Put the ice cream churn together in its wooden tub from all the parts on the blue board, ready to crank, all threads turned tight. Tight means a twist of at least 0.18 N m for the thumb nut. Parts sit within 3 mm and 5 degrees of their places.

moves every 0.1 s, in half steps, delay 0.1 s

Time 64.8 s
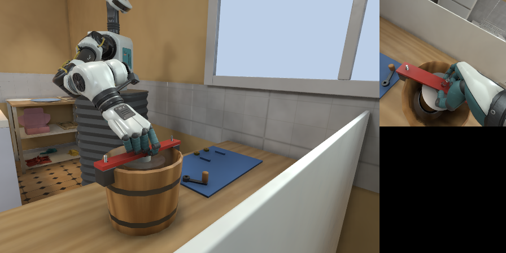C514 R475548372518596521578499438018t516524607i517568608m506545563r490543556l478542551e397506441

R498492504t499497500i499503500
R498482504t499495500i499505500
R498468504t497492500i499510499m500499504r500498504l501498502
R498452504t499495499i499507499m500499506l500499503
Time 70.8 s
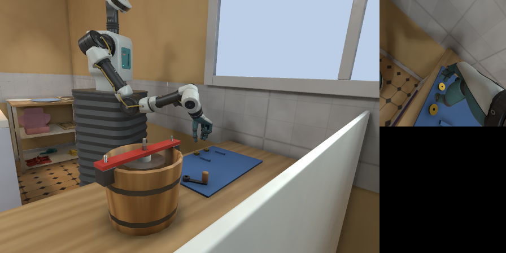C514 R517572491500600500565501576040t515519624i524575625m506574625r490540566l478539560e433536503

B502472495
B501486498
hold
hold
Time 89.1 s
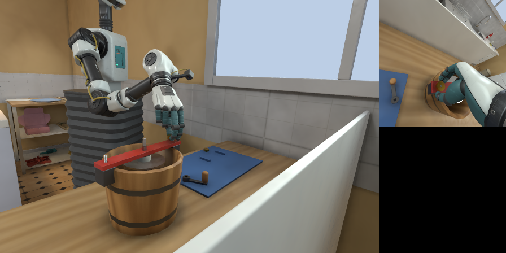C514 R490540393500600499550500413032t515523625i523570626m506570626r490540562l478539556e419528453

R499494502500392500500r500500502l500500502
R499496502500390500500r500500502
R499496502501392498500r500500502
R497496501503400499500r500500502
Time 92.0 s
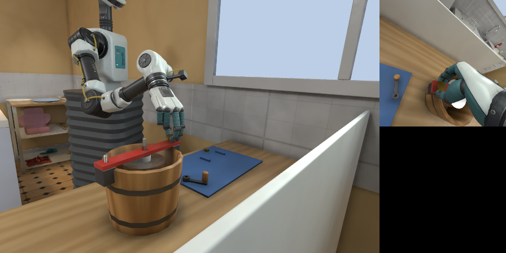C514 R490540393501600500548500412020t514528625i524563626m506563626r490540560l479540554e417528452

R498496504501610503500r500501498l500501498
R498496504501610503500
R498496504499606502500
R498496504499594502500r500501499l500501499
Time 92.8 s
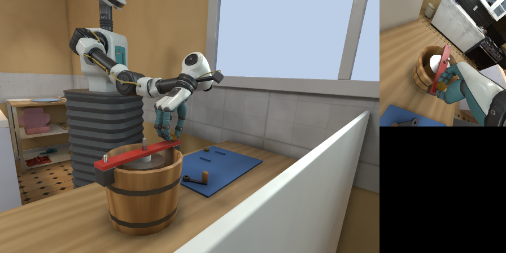C514 R490540393500600500428500430020t514528625i524563625m506563626r490542557l478542551e445507459

hold
R498494504500474500500t501508498i500496499m500496499
R498494504500444500500t500500499i500499500m500499500r501500500
R498494504500418500500t500498500i500502500m500502500
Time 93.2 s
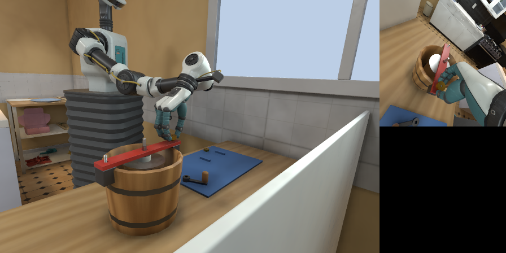C514 R490540393500600500436500423021t515528625i524564626m506564626r490542556l478542551e442512460

R498492504500404500500t499496500i499504500m500504500
R498492504500394500500t500495500i500506499m500506499r500499502l500499501
R498494504500392500500t500497500m500505499r500497503l500500503
R498496504500394500500t500499500i500502500m501502500r499499506l500499503
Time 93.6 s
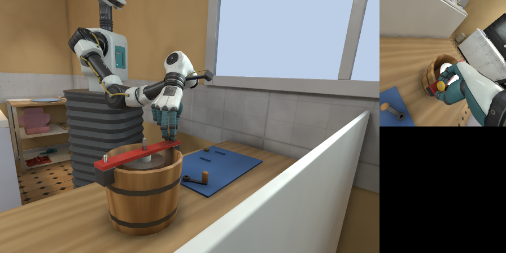C514 R490540393500600500489500401029t515524625i523568626m506568626r491542556l478541551e431523459

R498496504500400500500t500501500r500499504l501498506
R499496502501400498500r500500503
R499496502501398498500r500500502l500500503
R499494502501394498500r500500502l500500502
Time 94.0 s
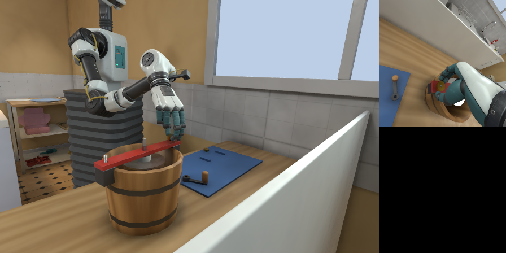C514 R490540393499600500565500424031t515524624i523570626m507570626r490540562l479539558e411527447

R499496502501390498500r500500502
R499496502501392498500r500500502
R499496502503402499500r500500502
R499496502503412499500
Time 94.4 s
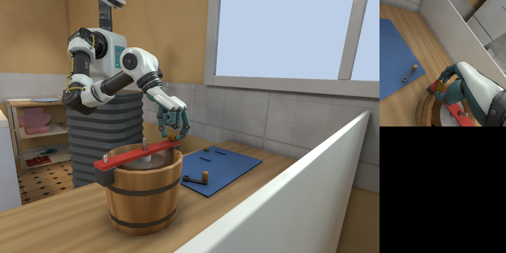C514 R490540393500600499599500488031t515524624i523570626m507570626r490540565l478539559e405519435

R499498502503420499500
R498498499501432498500
R497498501500442500500
R497498503500464500500
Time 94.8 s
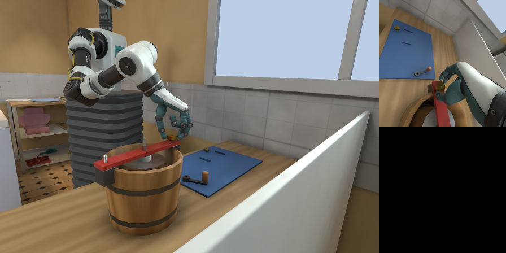C514 R490540393500600500594500535031t515524624i523570626m507570626r490540566l478539559e411512433

hold
hold
hold
hold
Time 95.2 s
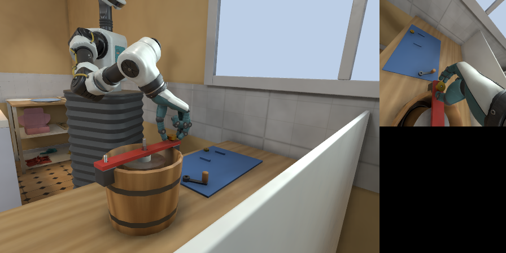C514 R490540393500600500587500550031t515524624i523570626m507570626r490540566l478539559e415509433

R499496502500504500500t500505500i500495500m500494500
R501496503500508500500
R499494502498516499500t500505500i500494500m500494500
R498494504498528499500t500500499i500494500m500494500
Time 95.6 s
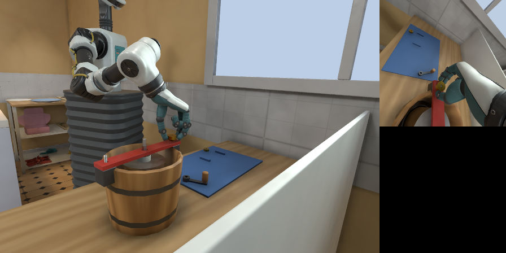C514 R490540393500600500588500548025t515526625i523566626m507565626r490540566l478539559e415509433

R498496504500548500500i500499500m500496500
R497496503500566500500t501507498i500498499m499497498
R497496503500582500500t502514497i499496498m499495497r500500497l501500498
R497496503500592500500t502518496i499493498m499493496
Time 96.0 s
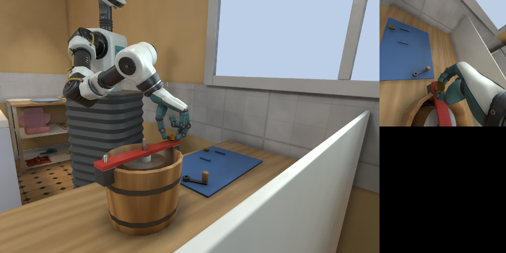C514 R491540393500600500598500518023t514526624i524564626m507563626r490540566l478539559e407515433

R498496504500604500500t502514497i499493498r500500497l501500497
R500496504500612500500t502514497i499492498m500492497r500500497
R501496503500612500500r500500497l500500498
R501496503499608502500r500500497l500500498
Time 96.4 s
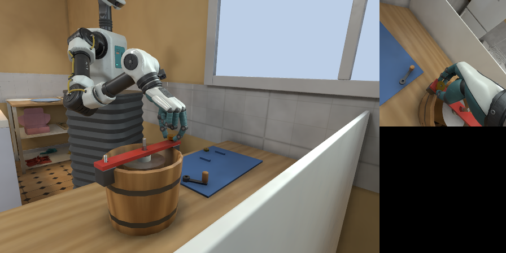C514 R490540393500600500587500451020t515528624i524564626m506563626r490540562l479539556e406525441

R501496503499602502500r500500497l500501498
R498496504499602502500
R498496504499604502500r500501498l500501498
R498496504499610502500
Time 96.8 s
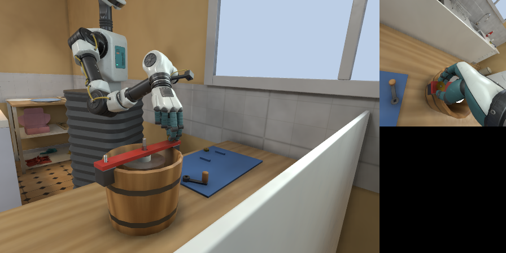C514 R490540393501600500532500405021t514528624i524563625m506563626r491540559l479540554e421528454

R500496504499608502500
R500496504499606502500t503515496r499501499l500501498
R499496502501594503500
R499496502501580503500
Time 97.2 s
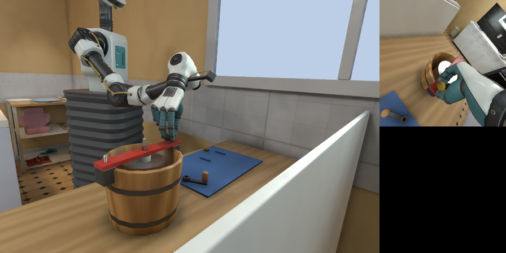C514 R490540393501600500458500409020t514528624i524563625m506563626r490541557l479541552e437518460

R498496504502550501500r500501499
R498496504500520500500
hold
hold
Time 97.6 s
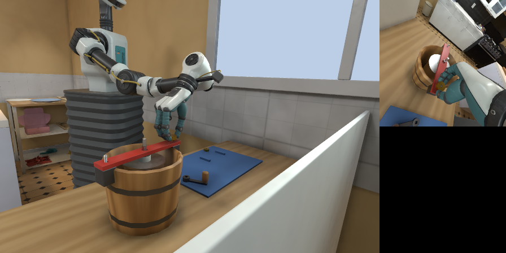C514 R490540393500600500428500431020t514528624i524563625m506563626r490542556l478542551e445507459

R499496502502474501500t502511497i499495498m500494497r500501500
R499494502502444501500t501504499i500498499m500498499
R498494504500418500500t499499500i500501500m500501500r500499500
R498494504500402500500t499497500i500503500m500503500r500499500
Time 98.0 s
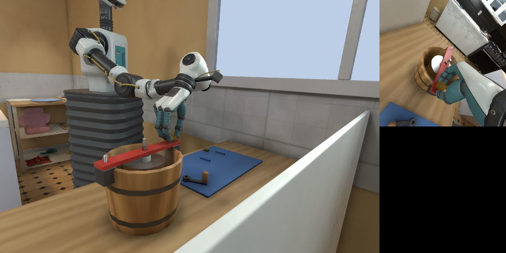C514 R490540393500600500441500420021t515528624i524564625m506563626r490543556l478542551e442512460

R498494504500394500500t499495500i500505500m500505500
R498494504500392500500i500505500m500506500r500500503l500500503
R498494504500396500500t500499500r500499504l500499503
R498494504500398500500t501501500m500501500r500499507l501498506
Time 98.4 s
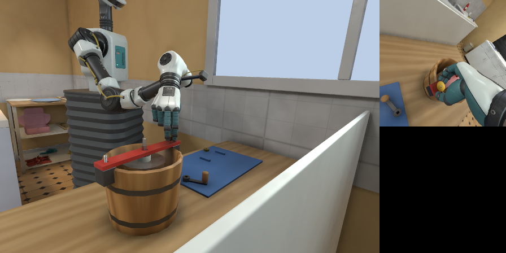C514 R490540393500600500516500401032t514523624i524569625m506570626r490542558l478541552e423527456

R500496504501398498500l500499503
R501496503501398498500r500500504
R499496502501392498500l500500502
R497496501502390501500r500500502
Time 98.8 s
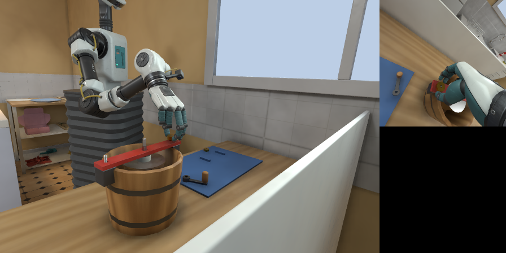C514 R490540393500600499571500430031t515524624i524570625m506570626r490541564l478540556e411527447

R497496501503394499500
R499496502503400499500l500500501
R499498502501412498500l500500501
R499498502501422498500
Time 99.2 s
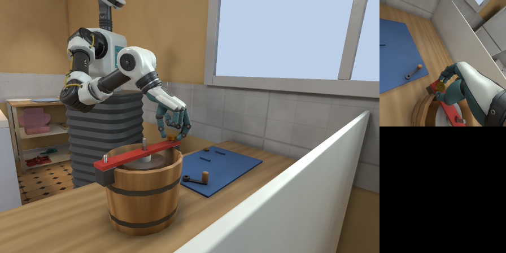C514 R490540393499600499600501497031t515524624i524570625m506570626r490541566l478540558e405518435

R499498502501432498500
R499498502502442501500
R498498504500464500500l501499501
hold
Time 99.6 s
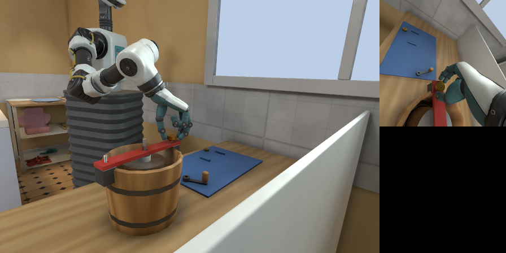C514 R490540393500600500590500544031t515524624i524570625m506570626r490541566l478540559e414510433

R497496503500498500500
hold
hold
hold
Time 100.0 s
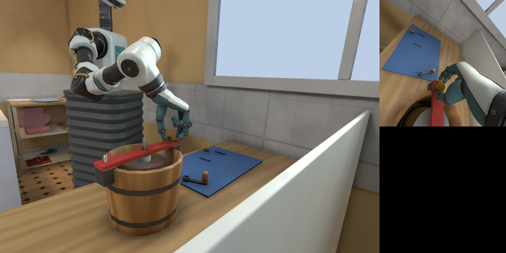C514 R490540393500600500587500550031t515524624i524570625m506570626r490541566l479539560e416509433

R498498504500504500500t500505500i500495500m500494499
R498496504500508500500
R498496504500518500500t500505500i499495500m500494500
R498496504498528499500t500499500i499495500m500495500
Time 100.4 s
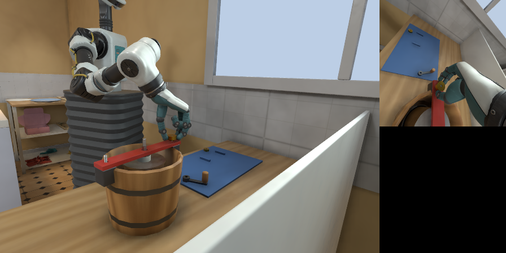C514 R490540393500600500589500546024t515527625i524566625m506565625r490541566l479539560e415509433

R498496504498546499500i500495500m500498500
R497496503500564500500t501507498i500498499l500500499
R497498503500582500500t502514497i499497499m500496498r500500497l500500498
R497498503500594500500t502518496i499495498m500493497l501500497
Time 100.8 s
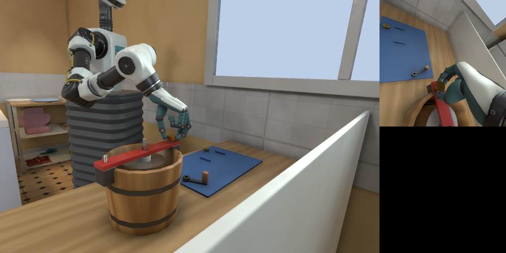C514 R490540393500600500599500512022t514527624i524564626m506564626r490541566l479539559e407515433

R500496504500606500500t502511498i499496499m500495498r500500497
R501496503500612500500t502511497i499495498m500494497r500500497l501501497
R501496503500610500500t502512497i499494498m500493497
R501496503500608500500t502514496i499493498r500500497l500500498
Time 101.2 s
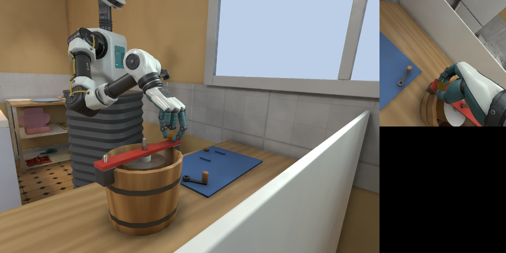C514 R490540393500600500582500442020t515528624i524564625m506564625r490540562l480539556e406525441

R501496503499604502500r500500497l500500498
R501496503499604502500m499493497l500500498
R501496503499606502500t503514496i498494498r499501497l500501498
R499496502499608502500
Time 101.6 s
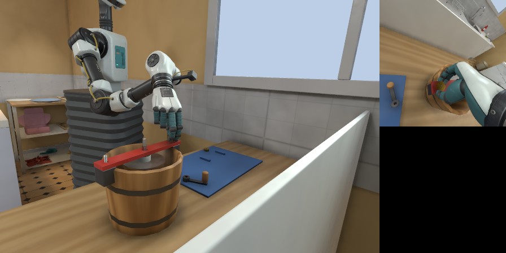C514 R490541393501600500522500403020t514528624i524563625m506563625r491540559l479540553e421528455

R499496502499608502500
R498496504499608502500t503515496r500501499l500501499
R498496504501598503500
R498496504501580503500
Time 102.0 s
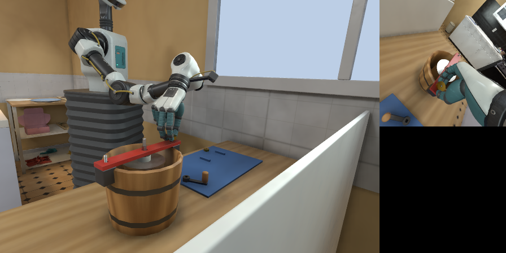C514 R490541393501600499450500413020t514528624i523563625m506563625r490541557l478541552e437518460

R498496504501548503500r500501499l500501499
hold
hold
Rt503512497i500495499m500494498
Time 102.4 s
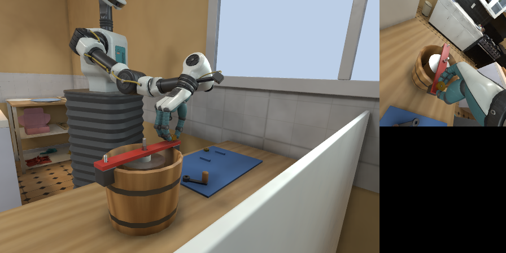C514 R490541393500600500428500431020t514528624i523563625m506563625r490542556l478542551e445507459

R498496504500500500500t503510498i500496499m500495498
R498496504500486500500t501505499i500498500m500498499
R499494502501460498500t499500500i499500500m500499500
R499494502501432498500t499498500i499502500m500502500
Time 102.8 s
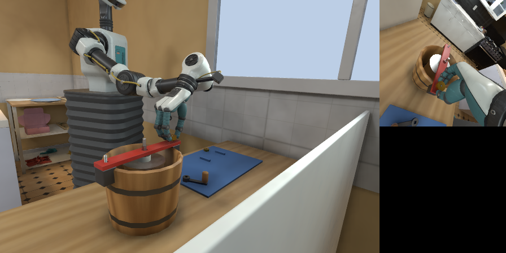C514 R490541393500600500432500426021t515528624i524564626m506564625r490542556l478542551e445508459

R498494504500412500500t500496500i499504500m500504500
R498494504500398500500
R498494504500392500500t500498500
R497494503498394499500m500502500r500500503l500498504
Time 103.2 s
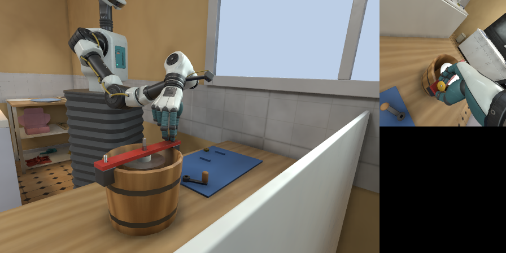C514 R490540393500600501498501400029t514524624i523568626m506568625r490542556l478542551e429524458

R498494504498396499500i501501500r500499503l500499503
R498494504500398500500t501500500m501501500r500498507l501498506
R499496502501398498500r500499504l500500503
R499496502501396498500l500500503
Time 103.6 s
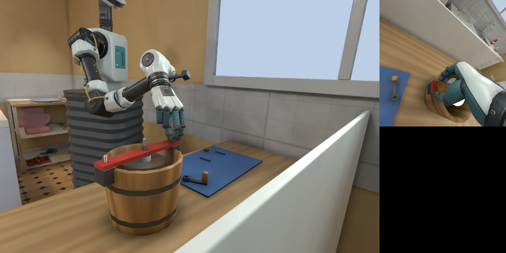C514 R490540393499600500558500418031t515524624i524569626m506569625r490541561l478540556e417528452

R499496502503392499500r500500502l500500502
R499496502502390501500
R499496502503396499500r500500502
R499496502501404498500r500500502l501500501
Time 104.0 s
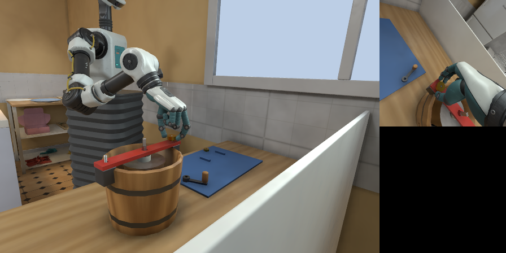C514 R490540393499600499598501479031t515524624i524569626m507569625r490541564l478540558e405522438

R499496502501416498500
R499498502501428498500
R499500502502436501500l500499501
R497498501500452500500
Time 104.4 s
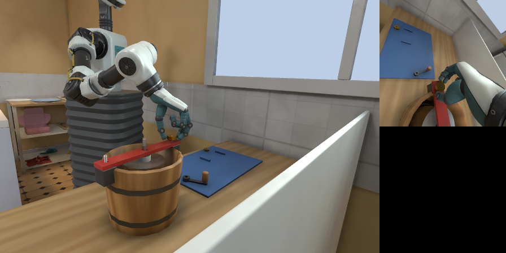C514 R490540393500600500594500535031t515524624i524569626m507569625r490541565l479540559e410513433

R497496503500476500500
R497496503
R498496504500500500500
hold
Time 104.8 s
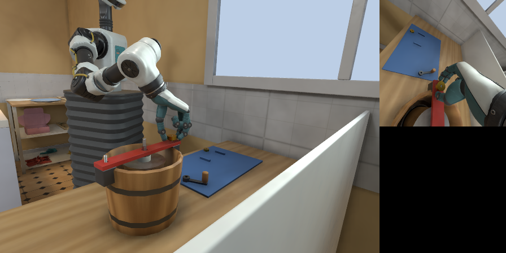C514 R490541393500600500587500550031t515524624i524569626m507569625r490541565l478539560e415509433

Rt500505500i500494500m500495500
R498496504500504500500
R498496504500508500500t500505500i500494500m500495500
R498494504500518500500t500500499i500494500m500495500
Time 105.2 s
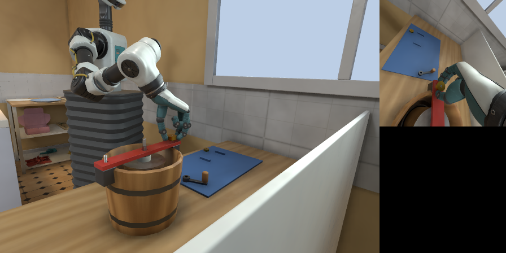C514 R490541393500600500588500548024t515526625i524565626m507565626r490541565l478539560e415509433

R498496504500528500500t500504499i499498499m500498499
R498496504500548500500t501510497i499496498m500497498r500500499l500500498
R497496501498564499500t502516496i499495497m499495497r500500497l501500497
R497494503498582499500t503516496i499493498
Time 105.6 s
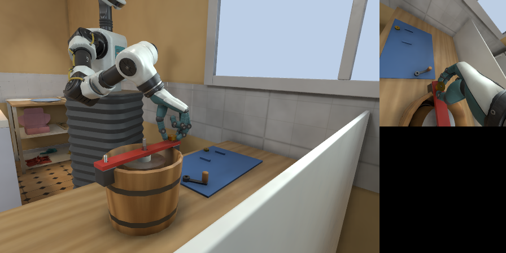C514 R490541393500600500598500519021t514528624i524563625m506563625r490541564l479539558e407515433

R498494504500594500500r500500497l501501497
R500494504500606500500m500494498r500500497
R501494503500610500500i498492498l500500498
R501496503500610500500r500500497l500500498
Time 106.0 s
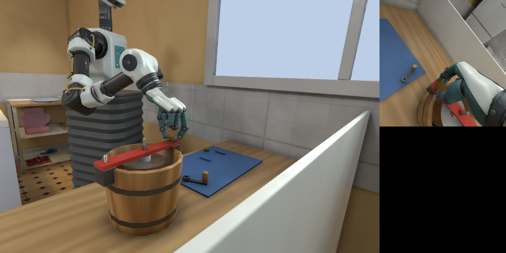C514 R490541393500600500587500451020t514528624i524564625m506563625r490541561l479540555e406525441

R501494503500608500500
R500494504499606502500r500501497l500501498
R498496504499604502500
R499496502499606502500
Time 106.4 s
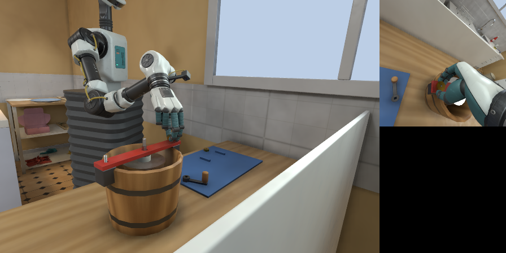C514 R490541393501600501539500408020t514528624i524563626m506563625r490541558l479540553e417528452

R499496502499608502500r499501499l500501499
R500496504499608502500
R498496504501604503500
R499496502501596503500r500501499l500501499
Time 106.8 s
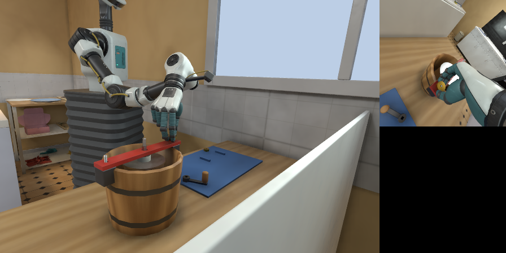C514 R490541393501600500467500406020t514528624i524563626m506563625r490542557l478541552e433522460

R498496504501582503500
R498496504499550502500
hold
R498496504502504501500
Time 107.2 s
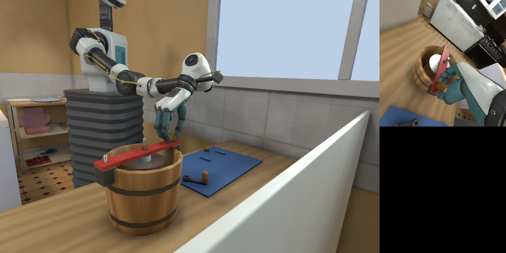C514 R490541393500600499428499431020t513528624i524563625m506563625r490543556l478542551e445508459

hold
hold
R498494504502474501500t502507499i499496499m500497499
R498494504502444501500t499500500i500500501m500499500
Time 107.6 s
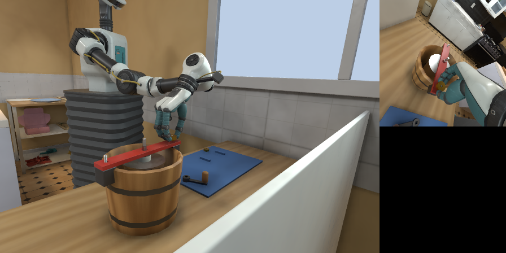C514 R490541393500600500432500427020t514528624i524563626m506563625r490543556l478542551e444509459

R498494504501418498500t499498500i500502500m500502500
R498494504501404498500t499496500i500504500m500504500
R498494504500394500500i500504499m500504499
R498492504500390500500m500503500
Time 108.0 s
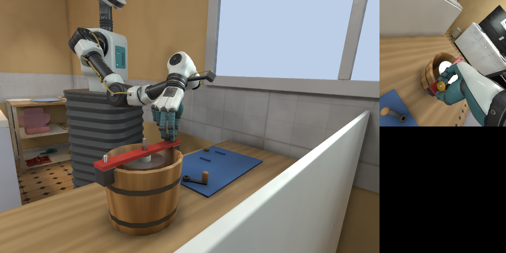C514 R490540393500600501488501401028t513524624i524567626m506567625r490543556l478542551e431523459

R498494504498394499500t501500500i500502500m500502500r500498502l500499501
R498494504498400499500r500497504l501498505
R498496504500400500500i500501500r500498506l501497505
R501496503503398499500t501500500l501498505
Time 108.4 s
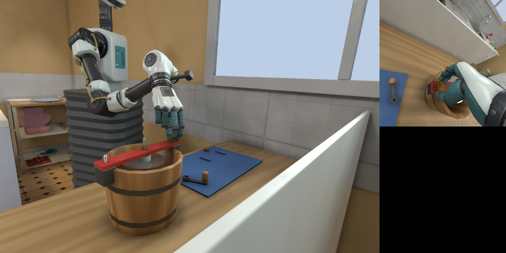C514 R490540393500600499549500413030t514524624i524569626m506569625r490540559l478540554e419528453

R499496502503392499500l500500503
R499496502503390499500r500500502l500500503
R499496502501394498500r500500502
R499496502501402498500r500500502
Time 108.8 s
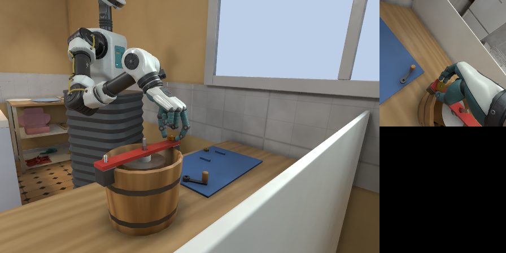C514 R490540393499600499598501479030t515524624i524570626m506569625r490540564l478539559e404521437

R499496502503410499500r500500502
R499498502503422499500r500500502
R499498502501432498500
R497500501500442500500
